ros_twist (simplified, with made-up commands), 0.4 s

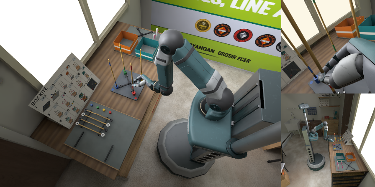R 523 -117 158, 83 33 -44, 36 -93 -3, 0, tips 15 37 124, 16 55 125, 6 41 63. Base. Camera 292 413 1076, 16 -45 -88, -96 -27 -3

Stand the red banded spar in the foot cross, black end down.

twist: {linear: {x: 0.000, y: 0.000, z: -0.038}, angular: {x: 0.00, y: 0.07, z: 0.00}}
gripper: {position: 0.000}
thumb: {thumb_x: 0.000, thumb_y: 0.000, thumb_z: 0.000}
index: {index_x: 0.000, index_y: 0.000, index_z: 0.000}
middle: {middle_x: 0.000, middle_y: 0.000, middle_z: 0.000}
cmd_vel: {linear: {x: 0.000, y: 0.000}, angular: {z: 0.000}}
